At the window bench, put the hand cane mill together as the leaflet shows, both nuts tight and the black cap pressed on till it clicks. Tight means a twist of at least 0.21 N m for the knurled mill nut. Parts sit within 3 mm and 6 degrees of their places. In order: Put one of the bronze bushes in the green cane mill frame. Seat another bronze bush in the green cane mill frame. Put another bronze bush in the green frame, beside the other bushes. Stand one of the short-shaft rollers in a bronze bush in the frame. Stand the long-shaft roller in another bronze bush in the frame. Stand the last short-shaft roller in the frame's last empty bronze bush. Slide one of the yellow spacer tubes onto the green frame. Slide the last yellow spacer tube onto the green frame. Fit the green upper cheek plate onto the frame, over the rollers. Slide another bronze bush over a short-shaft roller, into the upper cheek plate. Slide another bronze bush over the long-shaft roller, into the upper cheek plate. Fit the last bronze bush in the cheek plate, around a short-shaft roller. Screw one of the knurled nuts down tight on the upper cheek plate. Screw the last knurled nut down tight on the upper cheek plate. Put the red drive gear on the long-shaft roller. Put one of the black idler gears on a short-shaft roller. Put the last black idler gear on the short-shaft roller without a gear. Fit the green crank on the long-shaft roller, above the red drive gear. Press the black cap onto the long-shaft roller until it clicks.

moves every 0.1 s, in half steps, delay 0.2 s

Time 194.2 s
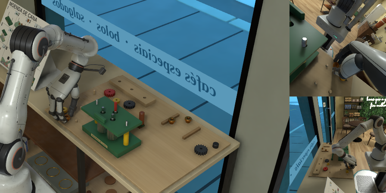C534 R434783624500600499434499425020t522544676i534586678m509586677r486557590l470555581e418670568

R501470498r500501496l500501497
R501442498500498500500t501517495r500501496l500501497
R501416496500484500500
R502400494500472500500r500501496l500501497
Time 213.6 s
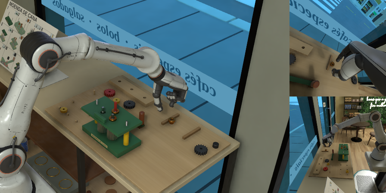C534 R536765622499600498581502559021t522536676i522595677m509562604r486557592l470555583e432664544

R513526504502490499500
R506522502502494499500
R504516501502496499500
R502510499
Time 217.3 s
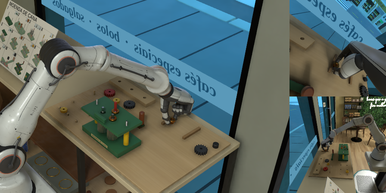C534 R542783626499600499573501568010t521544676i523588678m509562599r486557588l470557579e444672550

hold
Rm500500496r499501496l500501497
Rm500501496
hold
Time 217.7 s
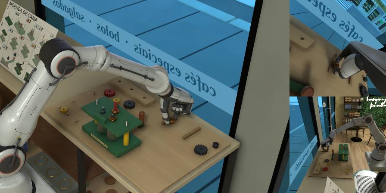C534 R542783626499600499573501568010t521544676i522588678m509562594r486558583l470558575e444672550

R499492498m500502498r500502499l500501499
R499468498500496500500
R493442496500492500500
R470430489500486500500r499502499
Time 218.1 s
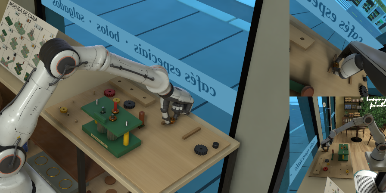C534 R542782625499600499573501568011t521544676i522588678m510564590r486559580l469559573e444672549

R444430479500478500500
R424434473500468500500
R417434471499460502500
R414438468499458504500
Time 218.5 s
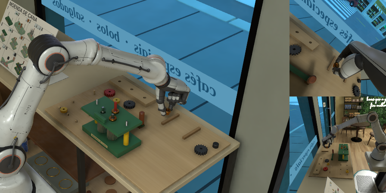C534 R534768623501600499563500577011t521544676i522588678m510564589r485561580l469560572e437666544

R412440468501460504500
R412440468501462504500
R410438467499464504500
R412440468498464506500
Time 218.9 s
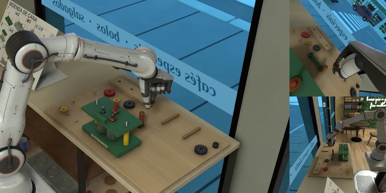C534 R516755616501600500538499593011t521544676i522588678m510564589r485561580l469560572e423659535

R412440468498464506500
R412440468496462505500
R410442467496462505500
R410446467498456506500
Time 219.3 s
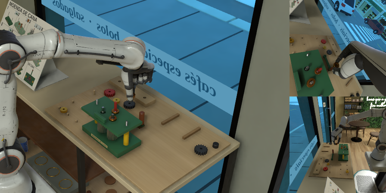C534 R497742609502600500512500599011t521544676i522588678m510564589r485561580l469560572e410656527

R410458467498452506500
R427502472496458505500
R447544480496468505500
R472560490498480506500
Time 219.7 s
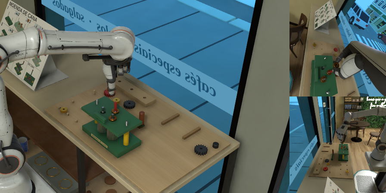C534 R478732603502600500480500598011t521544676i522588678m510564589r485561579l469560572e400655522

R488552497499490504500
R501536498499496504500
R501522498
R501510498
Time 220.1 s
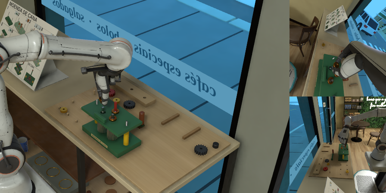C534 R473744601500600499467501594011t521544676i522588678m510564589r485561579l469560572e400655522

R498504499500498500500
hold
hold
R501498498
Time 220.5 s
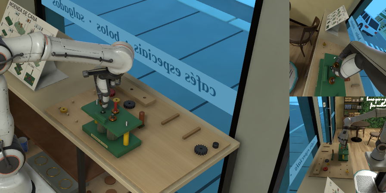C534 R473746601499600499466501594011t521544676i522588678m510564589r485561579l469560572e402655523

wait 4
R501500498
hold
hold
hold
R501500498499500502500
R501502498501502504500
R501508498
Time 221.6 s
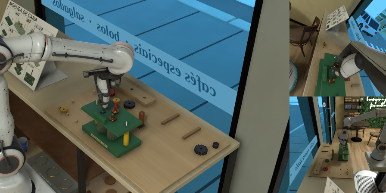C534 R473746601499600499466501594011t521544676i522588678m510564589r485561579l469560572e402655523

R501510498499500502500
R501512498
R501512498
R498514499497500497500
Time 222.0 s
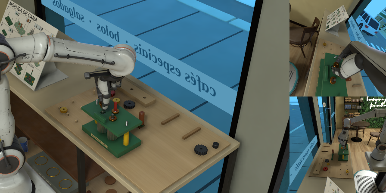C534 R473748600497600499466500594011t521544676i522588678m510564589r485561579l469560572e404655524

R498514501493500496500
R498514501492500498500
R498514501492500498500
R500512500
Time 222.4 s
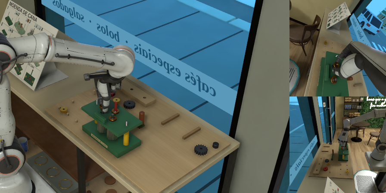C534 R473751600499600495466504594011t521544676i522588678m510564589r485561579l469560572e404655524

R500508500
R498504499
R498502499
R500500500504500501500
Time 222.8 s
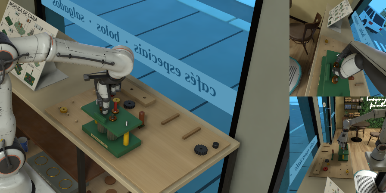C534 R473754601499600492466507594011t522544676i522588678m510564589r485561579l469560572e405655525

R501500498508500502500
R502502494510500503500
R502502494508500502500
R501502496506500502500
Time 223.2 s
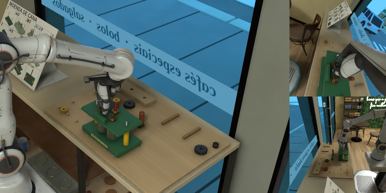C534 R473754601498600496466503594011t522544676i522588678m510564589r485561579l469560572e405655525

R499502498502500501500
Rt501516496
hold
Rt500512497i502488497
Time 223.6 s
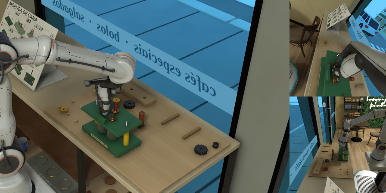C534 R473754600497600500466499594011t521544676i522588678m510564589r485561579l469560572e405655525

R501500498t500504499i501496499
Rt500499500i500501500
Rt500499500
Rt500498500i499502500
Rt500498500i499502500
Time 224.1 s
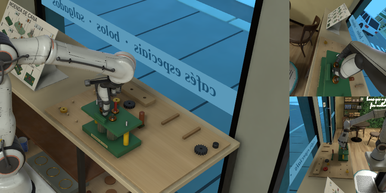C534 R473754600497600499466500594012t521543677i522589678m510564589r485561579l469560572e405655525

Rt500494500i499507500m500499502r500499502l500499502
Rt501494500i500507500m499501505r500500505l500500504
Rt500494500i500507500m499499507r500498505l501498505
R498496499t500496500i500504500m499498511r500497509l502497508
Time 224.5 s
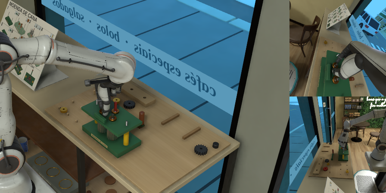C534 R473754600497600499466500594017t521540676i521592678m510564590r485561580l468560573e405655525

R498478499t500497500r500498507l502496505
R501458498t500501500i500499500m500501505r500501505l500500504
R501452498t500502500i500497500m500500503r500500503l500500503
R500458500t500503500m500500503
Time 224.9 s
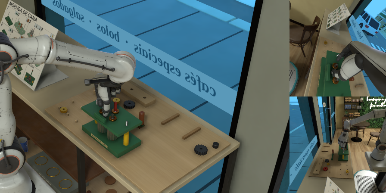C534 R473753600497600499466500594025t521534676i521599678m509562601r486557590l470556581e405655524

R498476499r500499502
R501490498m500500502r500499502l501499501
hold
hold
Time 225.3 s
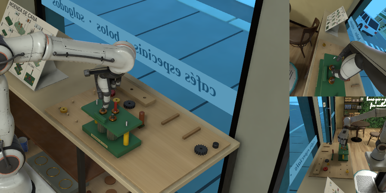C534 R473744600498600499466500594022t521536676i522597678m509562604r486558593l469556584e403655523

hold
Rt500495501i500507501m500500506
Rt499479503i501521503m498506530
Rt500466502i504537501m497535560
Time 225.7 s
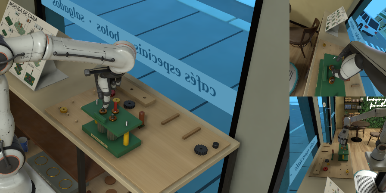C534 R473744600497600499466500594022t521536676i522597678m509561605r486557594l470555585e403655523

Rt500456498i510541498m499568564
Rt501468496m502578539
Rt500481496i507514497m502553511
Ri503504499m502525500
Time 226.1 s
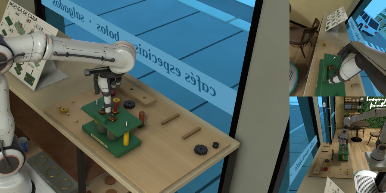C534 R473745600497600499466500594109t521496678i529641679m507610675r486557594l470555585e403655523

hold
hold
hold
hold
hold
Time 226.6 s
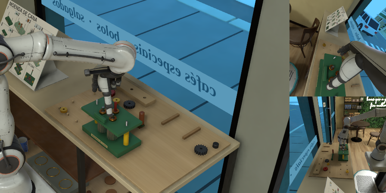C534 R473745600497600499466500594136t521484675i533649677m509649678r486557594l470555585e403655523

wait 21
R500482508500504500500t500508502i500495501m500498500
R503468520500508500500t500514502i500489501m500492500
R506476535500512500500t500516502i500486501m500489500
R509494547500514500500t500512500i500489500m500489500
R509504553500518500500t500509500i500489500m500489500
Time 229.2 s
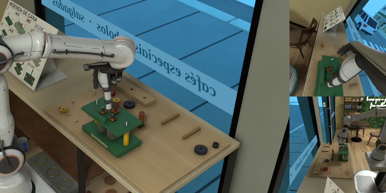C534 R474740603497600499470500595126t521495677i533640678m509644678r486557594l470555585e402655523

R507506552501520498500t500509500i500490500m500488500
R507508552503520497500t500511500i500489500m500488500
R507506552503518497500t500510500i500489500m500488500
R510508551502516499500t500508500i500489500m500488500
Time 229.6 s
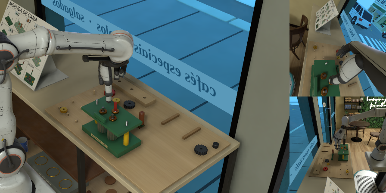C534 R476742615497600498483502599098t521508677i533625678m509629678r486557594l470555585e405655525

R510510551502516499500t500508500i500489500m500488500
R510510551503516497500t500508500i500488500m500488500
R508510550503516497500t500509500i500488500m500488500
R508510550502516499500t500509500i500494500m500487500
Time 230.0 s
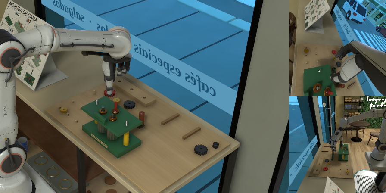C534 R478744627497600498496502600072t521519677i533611678m509613678r486557594l470555585e409655529

R508510550502516499500t500510500i500494500m500494500
R507510552503516497500t500504500i500499500m500499500
R508512550501516496500t500503499i500494499m500497499r500500499l500500499
R510512551501518498500t500502500i500498500m500498500r500501500l500501500
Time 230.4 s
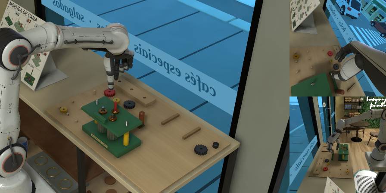C534 R479746637497600498506502600051t521529677i533602678m509600678r486557594l470555585e412656534

R509516548502520499500t500504499i500498499m500498499
R507522546503520497500t501510498i500496499m500497499r500501497l501501498
R508526544503520497500t500502500i501500500m500499500r500499500l501500500
R507532540502516499500t500504500i500498500m500497500r500500499l501500499
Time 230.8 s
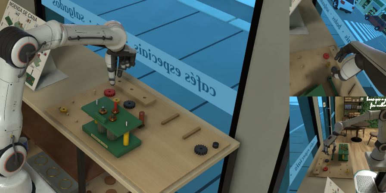C534 R482750649498600498521502598043t521534676i533598678m509599678r486558594l470556585e415658540

R505538531501510498500t499496501i500503501m500501501r500500502l500499501
R502546521501508498500r500500501
R503550511502508499500
R501554502502508499500t500499500m500501500
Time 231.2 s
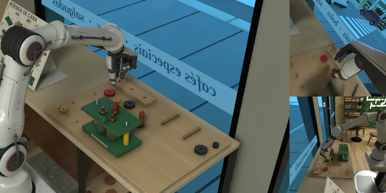C534 R483757657499600498531502595040t521536676i533597678m509597678r486557593l470556584e418660546

R499552498501508498500
R497542497501506498500
R499532498501504498500
R501524496501504498500
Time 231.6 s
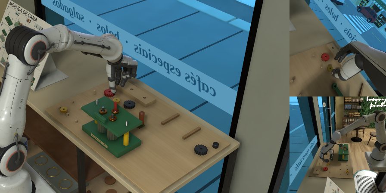C534 R483769659499600498537502593043t521535676i533598678m509598678r486557594l470555584e420662550

R501518496
R499510498
R499502498
hold
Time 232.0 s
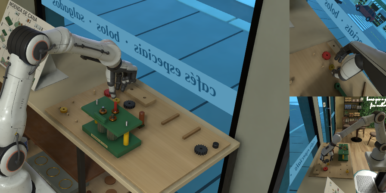C534 R484774659499600499539502592043t521535676i533598678m509599678r486557594l470555584e421663551

hold
hold
R499522496t500502500i500497500m500497500
R497544495502502501500t500505500i500494500m500495500
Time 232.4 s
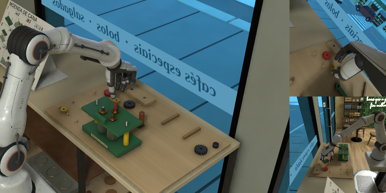C534 R483774659500600499539501592043t521535676i533598678m509599678r486557594l470555584e421663551

R497548495m500495500
R499536496t500504500i500494500m500495500
R499522498t500503500i500494500m500495500
Rt500503500i500494500m500495500
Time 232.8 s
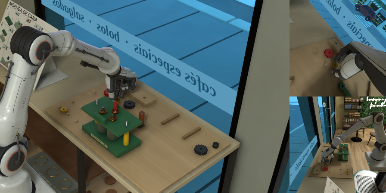C534 R483782658499600499540501592033t521539676i533593678m509594678r486557594l470555584e423664554

R499500498t500504500i500494500m500495500
Rt500504500i500494500m500495500
Rt500499500i500499500m500495500
Rt500505499i500496499m500498499
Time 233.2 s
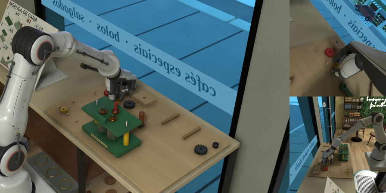C534 R483784659499600500540501592025t521541677i534587679m509588678r486557594l470555584e424665555

Rt501515496i499492497m500495497r500501497l501501497
Rt502524493i498488496m499491495r500500496l501501496
Rt503526492i498488496m499489495r500500496
Ri497487496r500500496l501501496
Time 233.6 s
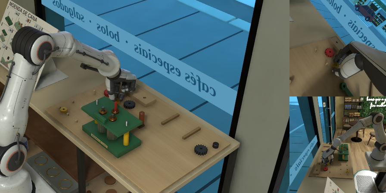C534 R483784659499600500540501592021t521542676i534585678m509586678r486557592l470556583e424665555

R499496496r500500496
R499472496500496500500t502524493r500501496l501501497
R501440496500492500500r500501496l500501497
R501408488500484500500
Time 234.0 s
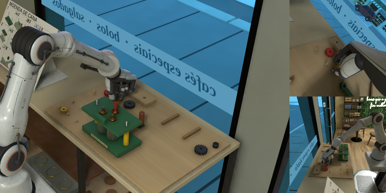C534 R483784658499600499539501592020t522544676i533585679m508585677r486557587l470557578e424665555

R503396476500474500500i498486495r500501496l500501497
R507408454500468500500
R511428434499464502500r499501497l500501497
R514438412499456502500
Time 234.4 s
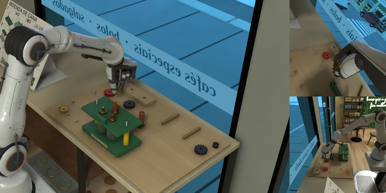C534 R484765655500600500525500597020t522544676i534585678m508585677r486558583l470558575e420661548

R517440394499452502500r499502498
R519444387499454504500
R520446385497454503500
R520446385497454503500
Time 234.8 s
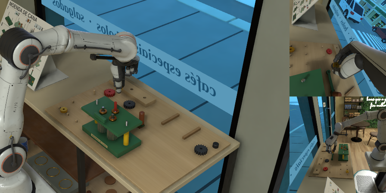C534 R487752636501600501494499600020t522544676i534585678m508585677r486560580l469559572e418658539

R518448384494454505500
R518448382494454505500
R520450385494454505500
R519458387494448505500
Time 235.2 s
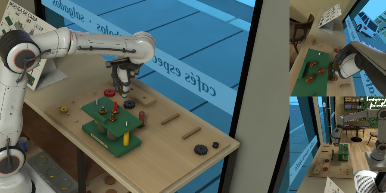C534 R491741611501600501460499592020t522544676i534585678m508585677r486560580l469559572e419658533

R517474392493446504500
R515514413493454504500
R510550438493466504500
R504564466494478505500
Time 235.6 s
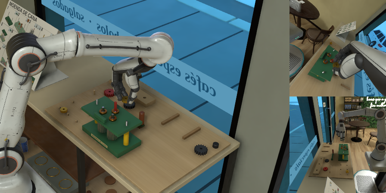C534 R495734588501600501429500571020t522544676i534585678m508585677r486560580l469559572e424659531

R500552487495490503500
R498536499496496501500
R498522501498496499500
R498510499
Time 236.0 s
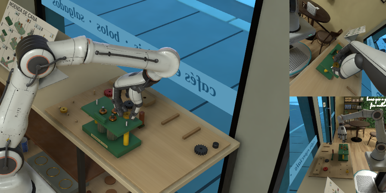C534 R496746581499600499420500560020t522544676i534585678m508585677r486560580l469559572e430661532

R499504498
R499500498
hold
hold
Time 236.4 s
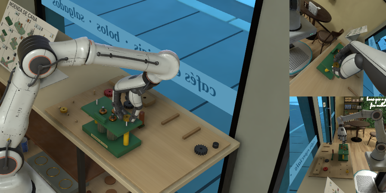C534 R496748582499600499419500559020t522544676i534585678m508585677r486560580l469559572e431661533

Rt501524492m500490496r500501499
hold
R499500498501500502500
R499502498
R498506499501500502500
R498508499
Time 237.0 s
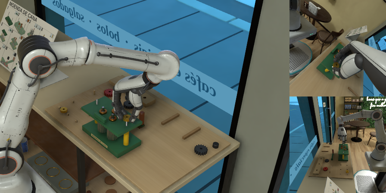C534 R496748581498600499419499559020t521544676i534584678m509586678r486561579l469559572e431661533

R498510499
R498508499
R498504499
hold
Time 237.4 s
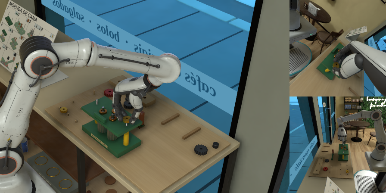C534 R496750581497600500420498559020t521544676i534584678m509586678r486561579l469559572e432662533

hold
R499504498501500498500
R498508499499500498500
R498508499499504498500
